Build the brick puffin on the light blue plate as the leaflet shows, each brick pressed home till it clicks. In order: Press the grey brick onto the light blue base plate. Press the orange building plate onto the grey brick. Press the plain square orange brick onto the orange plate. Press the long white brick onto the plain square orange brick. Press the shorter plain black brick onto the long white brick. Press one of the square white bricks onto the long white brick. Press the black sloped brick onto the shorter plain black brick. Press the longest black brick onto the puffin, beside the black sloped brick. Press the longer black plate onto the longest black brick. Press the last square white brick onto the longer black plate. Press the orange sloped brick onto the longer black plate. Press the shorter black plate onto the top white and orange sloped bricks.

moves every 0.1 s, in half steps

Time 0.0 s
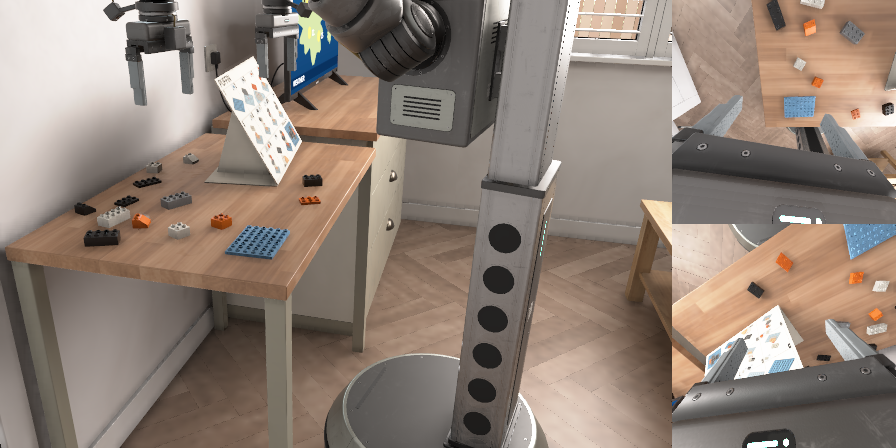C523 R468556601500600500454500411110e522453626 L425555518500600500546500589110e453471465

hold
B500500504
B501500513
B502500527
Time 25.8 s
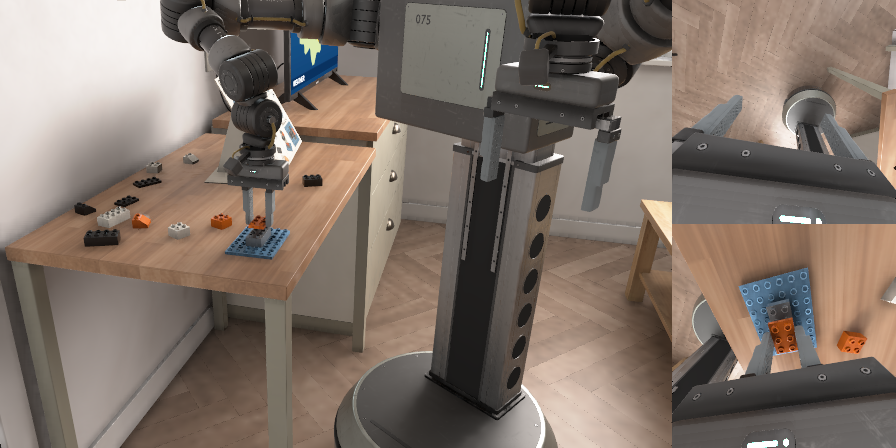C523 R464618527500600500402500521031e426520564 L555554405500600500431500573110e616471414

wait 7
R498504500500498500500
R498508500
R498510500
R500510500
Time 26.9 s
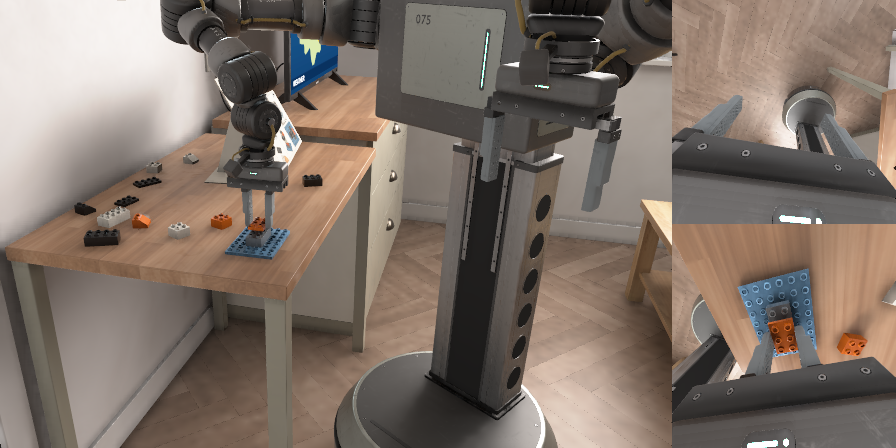C523 R464619527500600500402500520031e426521564 L555554405500600500431500573110e616471414

R500508500e500502498
R500508502e500498498
R500506500e500502498
R500506500e500502498
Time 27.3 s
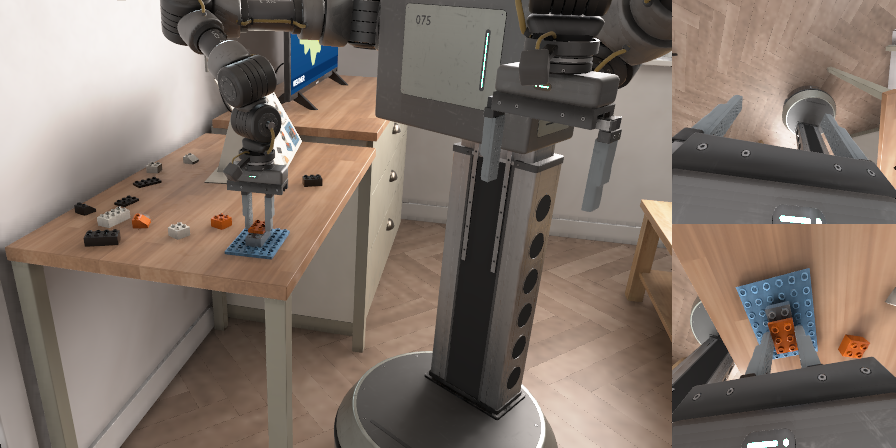C523 R463621527500600500402500520031e426521564 L555554405500600500431500573110e616471414

R500510500e500508498
R500514500
R500518500
R500522500
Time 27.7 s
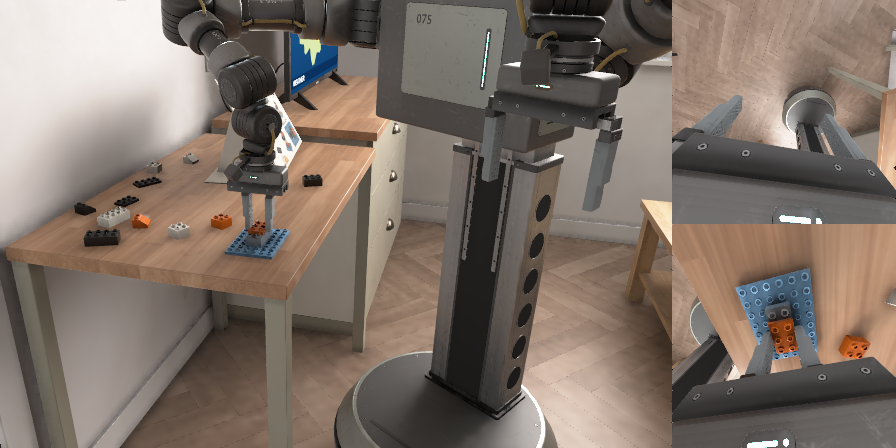C523 R463621527499600500402499520031e426522564 L556554405500600500431500573110e615471414

hold
R500518500
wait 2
R500512500
R500506500
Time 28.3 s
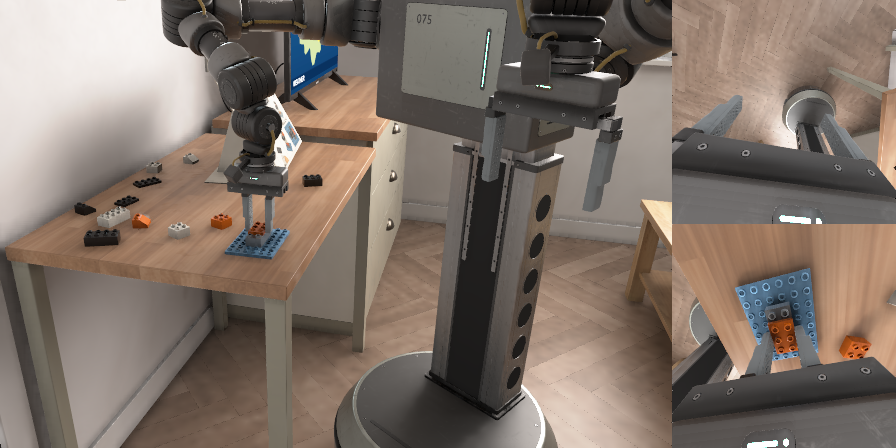C523 R463622527499600500402499520031e426522564 L556555405500600500431500573110e615471414

R500504500
R500502500
hold
hold
R500502500500500498515
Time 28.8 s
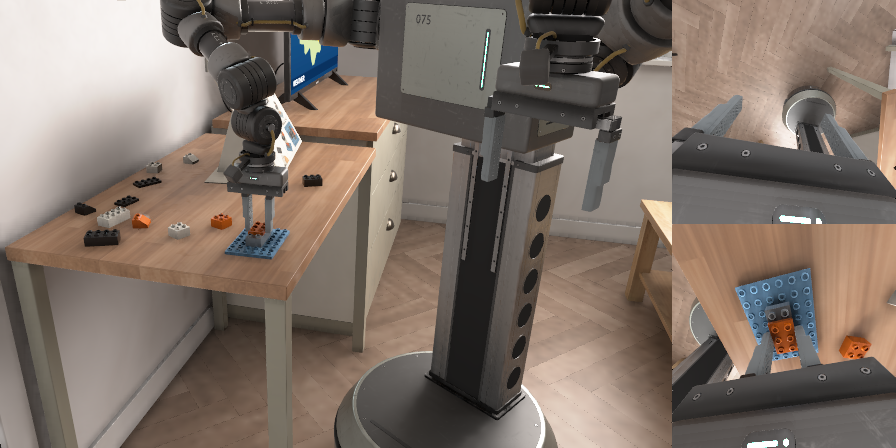C523 R463622527499600500402499520031e426522564 L556554405500600500431500573110e616471414

hold
hold
hold
R502492500
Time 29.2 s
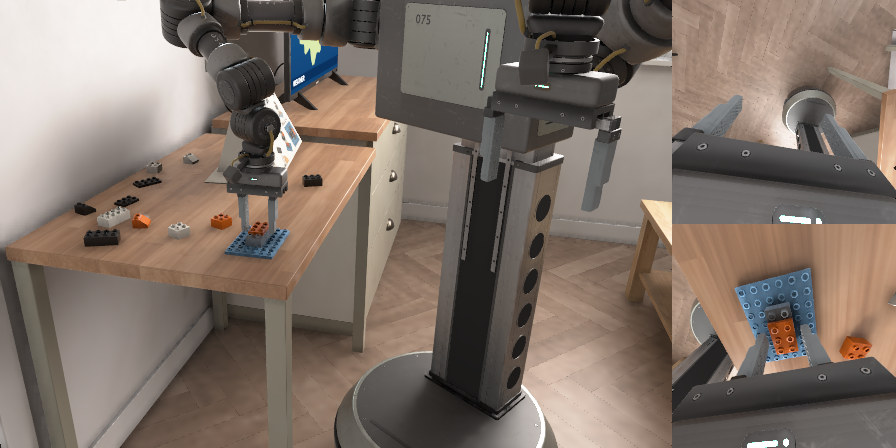C523 R463622527500600500402500520046e426522564 L555554405500600500431500573110e616471414

R502482500
R498464502500502500504
R495446505500504500500
R482442516500510500500
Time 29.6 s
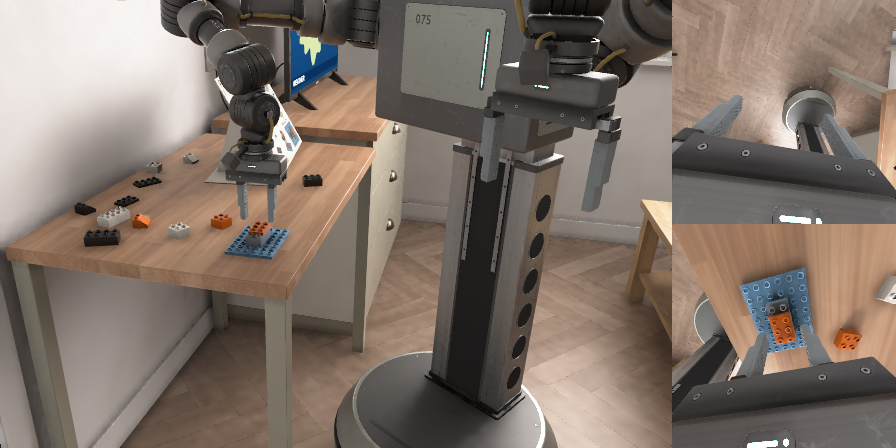C523 R463614527500600500402500522050e426517566 L555554405500600500431500573110e615471414

R464454532500518500500
R440476551502528500500
R420496569502536500500e489494613
R417512573500538500500e495506614
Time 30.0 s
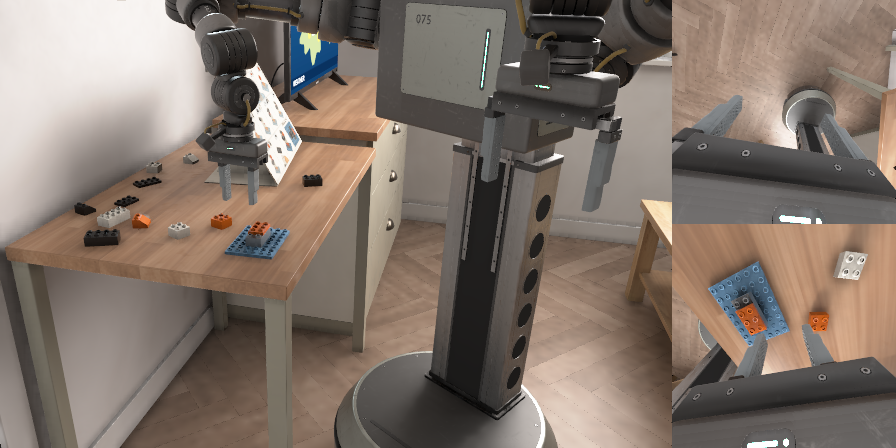C523 R451610538500600500408500540050e424513581 L555554405500600500431500573110e616471414

R426524566500536500500e499516598
R446532548500528500500
R467536526500518500500
R484532512500510502500
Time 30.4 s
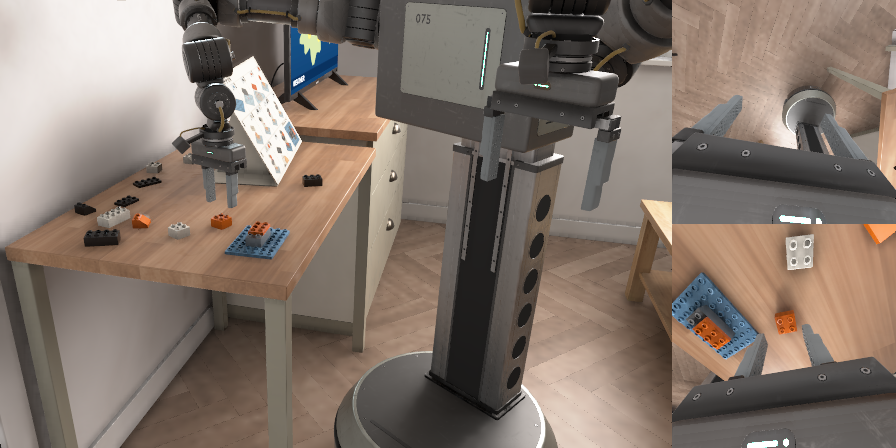C523 R441616546501600500416501555050e424517596 L555554405500600500431500573110e615471414

R496524504
R500512502
hold
R500502500
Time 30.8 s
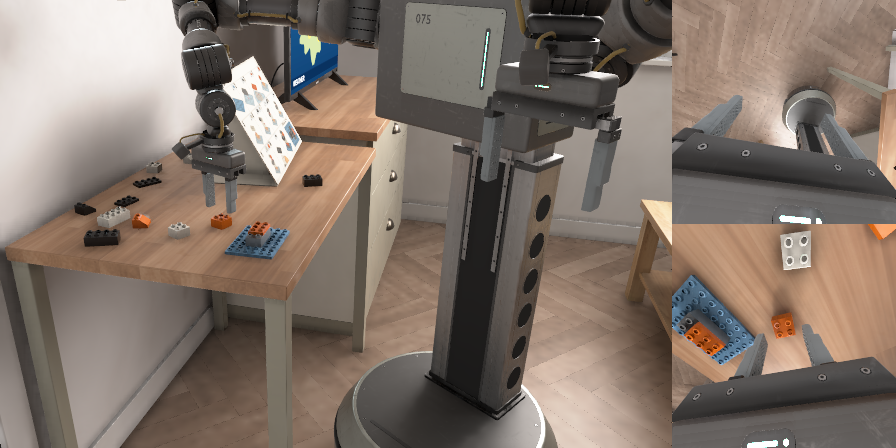C523 R441618546500600500417500556050e424519596 L555554405500600500431500573110e616471414

hold
hold
R500510500
R500520500
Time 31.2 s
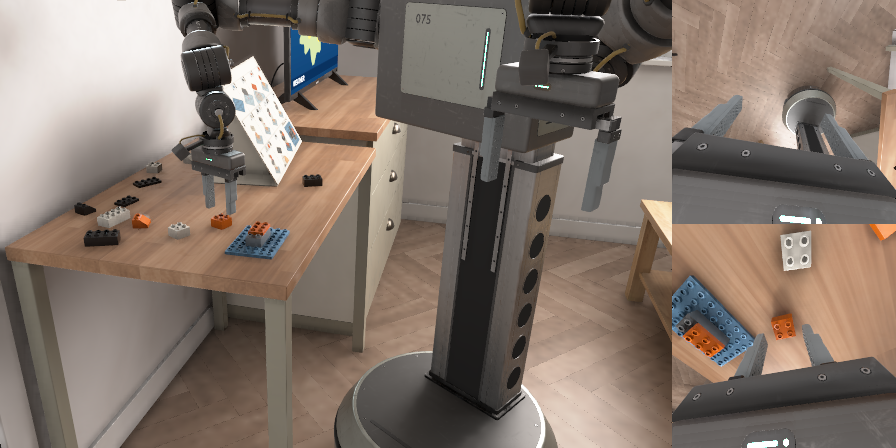C523 R441620546500600500417500556050e424519596 L555554405500600500431500573110e615471414

R500530500
R498530498500500500494
R498526500
R500518500
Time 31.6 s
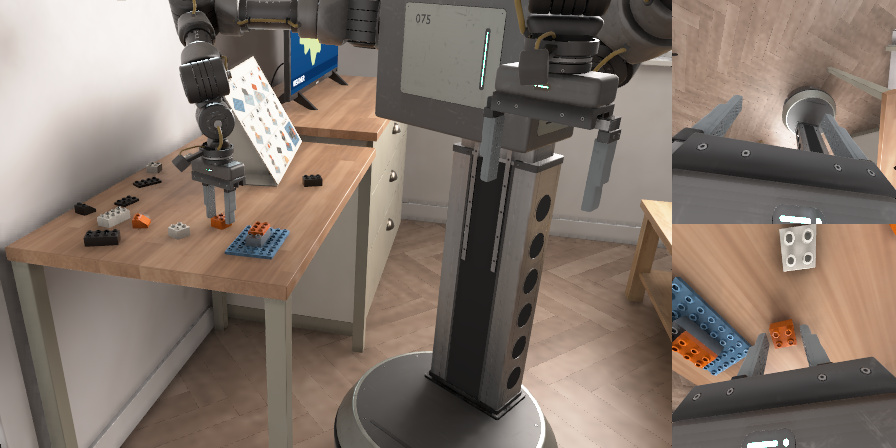C523 R441625546500600500417500556044e424523595 L555554405500600500431500573110e615471414

R502512500
R500506500
hold
R500502500
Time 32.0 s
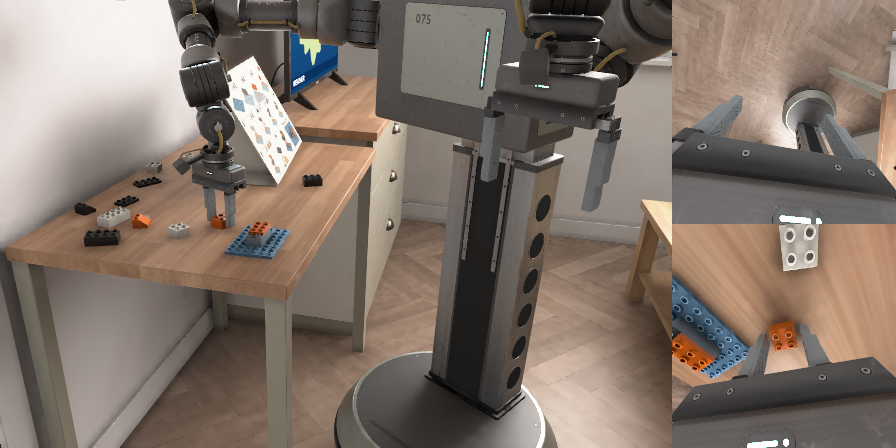C523 R441626546500600500417500556044e424524595 L555554405500600500431500573110e615471414

R500500500500500500460
R500500500500500500460
R500500500500500500460
R500500500500500500464
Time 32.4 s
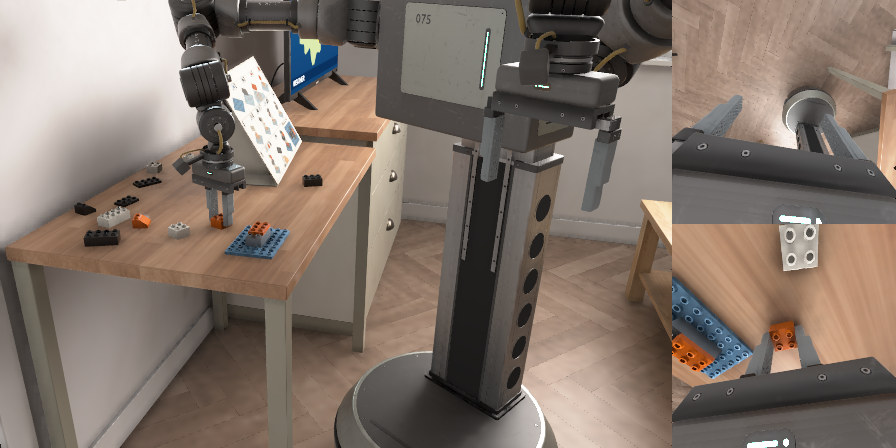C523 R441626546500600500417500556031e424524595 L555554405500600500431500573110e615471414

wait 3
R500502500
hold
hold
R500492500
R500480500
R500454500
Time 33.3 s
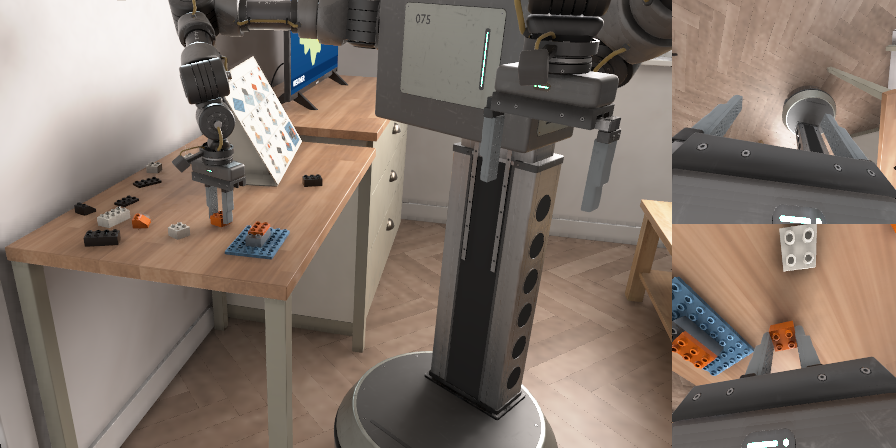C523 R440624546500600500417500556031e424523595 L555555405500600500431500573110e615471414

R504434498500498500500e503454506
R515428490500490500500
R527436475502482500500
R548452453502474500500
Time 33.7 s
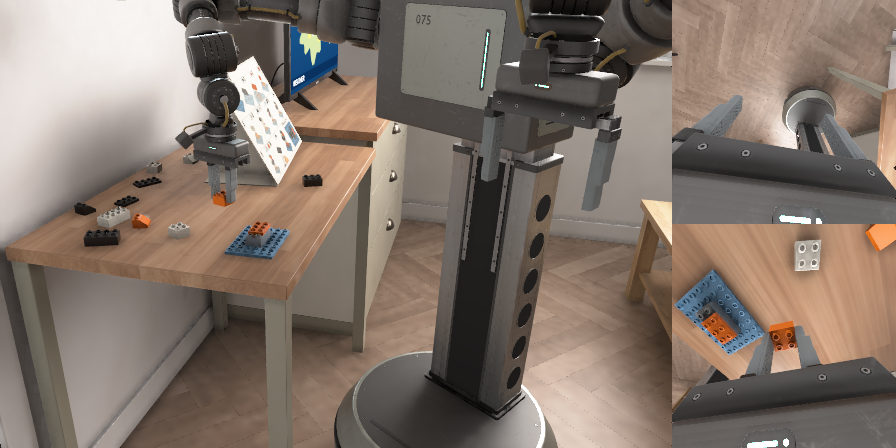C523 R444611543499600500413500549031e424515595 L556554405500600500431500573110e615471414

R566466435500468500500
R579480427500464498500
R579490429500466498500e511484387
R565508441500470500500
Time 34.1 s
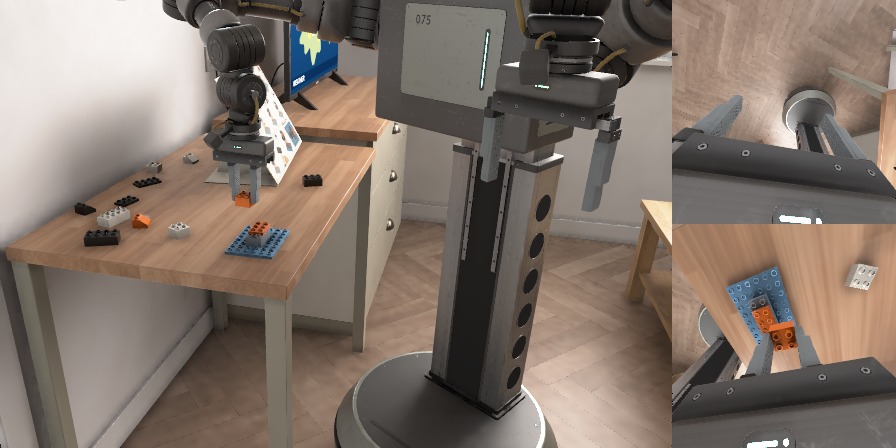C523 R457607531500600500405500531031e425511575 L555554405500600500431500573110e615471414

R547524457500478500500
R527534477500486500500
R511534489
R502526498498498500500
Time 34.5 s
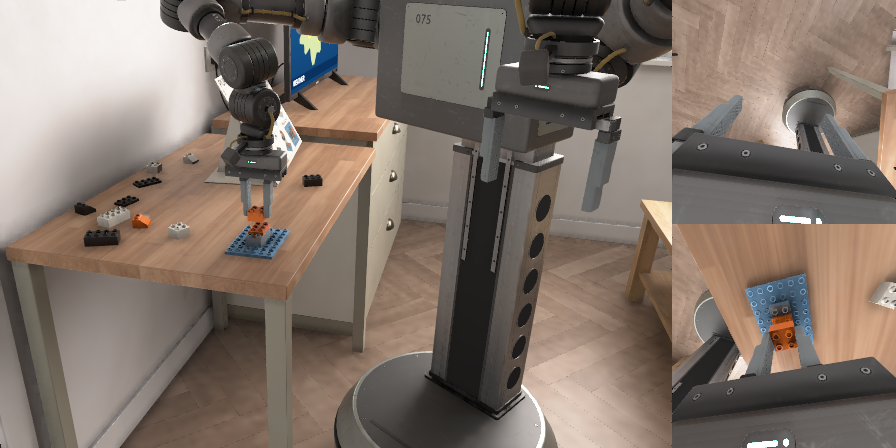C523 R463613525500600500402499520031e427515564 L555555405500600500431500573110e615471414

R500516500
hold
hold
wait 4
R500504500
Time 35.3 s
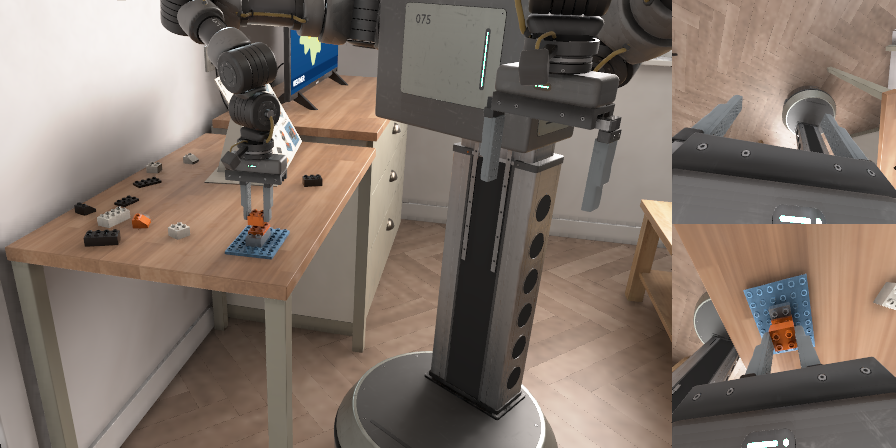C523 R463615525500600500402500520031e426516564 L555554405500600500431500573110e615471414

R500508500
R500510500
R500510500
R500508500
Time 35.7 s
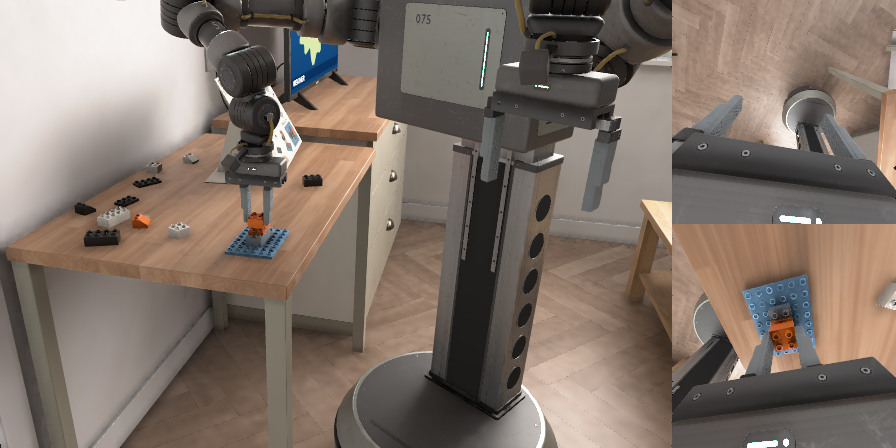C523 R463616525500600500402500520031e426518564 L555554405500600500431500573110e615471414

R500508500
R500506500
R500508500
R500510500
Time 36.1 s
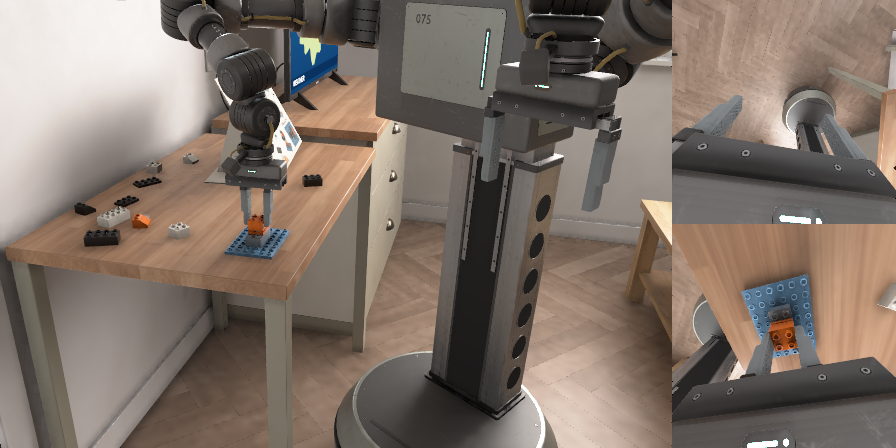C523 R463618525500600500402500520031e426519563 L556554405500600500431500573110e615471414

R500512500
R500516500
R500516500
R500516500
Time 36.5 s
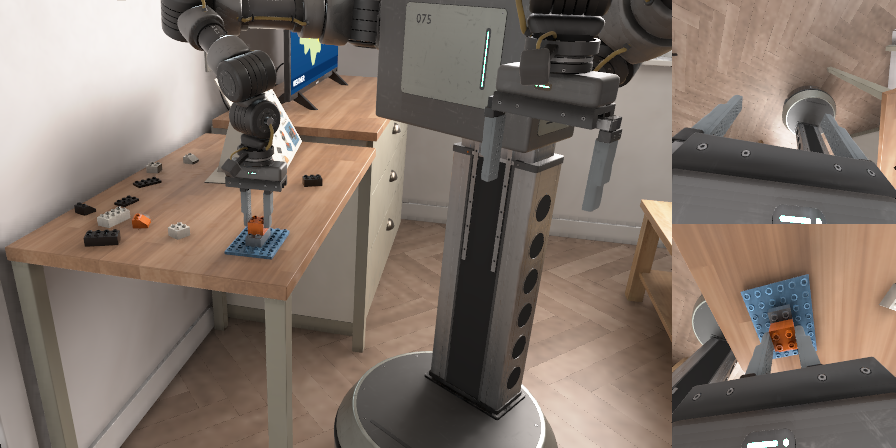C523 R463618525500600500402500520031e426519563 L556554405500600500431500573110e615471414

hold
R500510500
R500506500
R500504500
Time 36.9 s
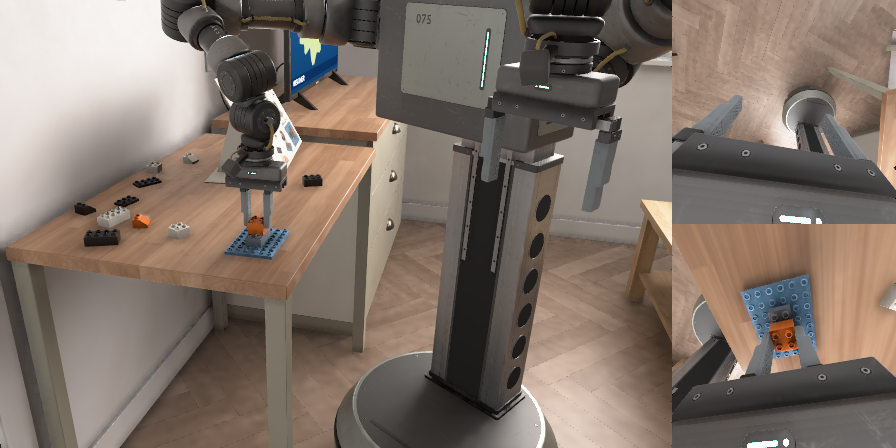C523 R463618525500600500402500520031e426519563 L556555405500600500431500573110e615471414

R500502500
hold
hold
R500502500500500500516
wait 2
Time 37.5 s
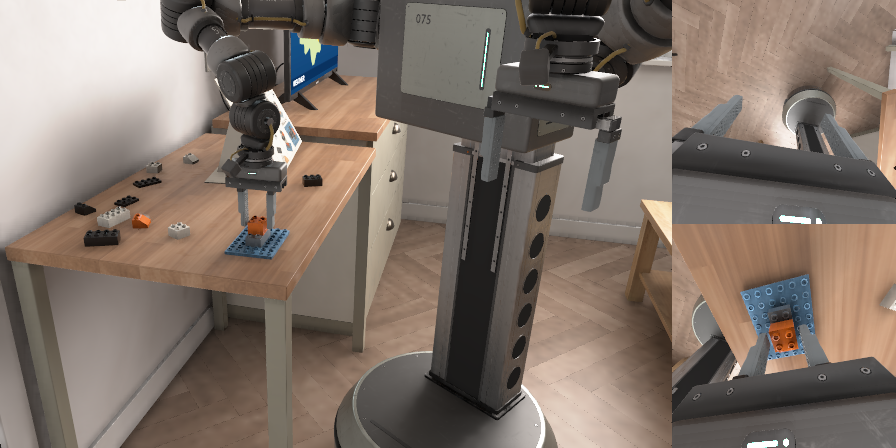C523 R463618525500600500402500520047e426520563 L555554405500600500431500573110e616471414

R500500500
R500492500
R500482500
R498464500500500500504
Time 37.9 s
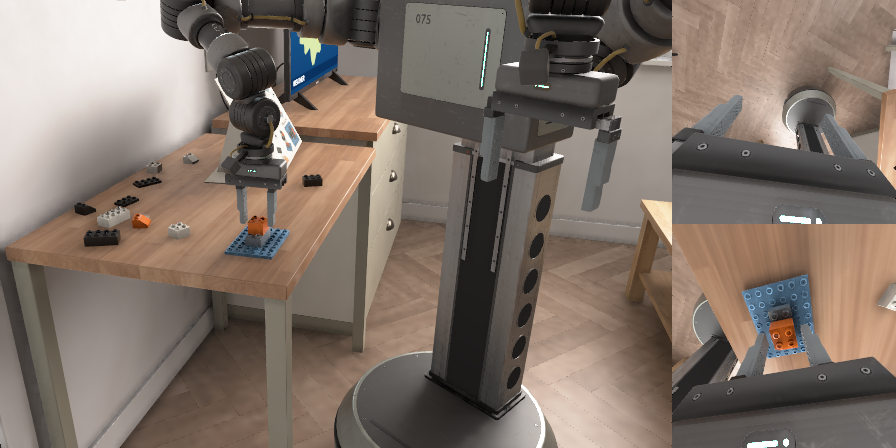C523 R463617525500600500402500520047e426519563 L555554405500600500431500573110e616471414

R498442502e503446510
R483428506
R460426512500502500500
R431442520500506498500
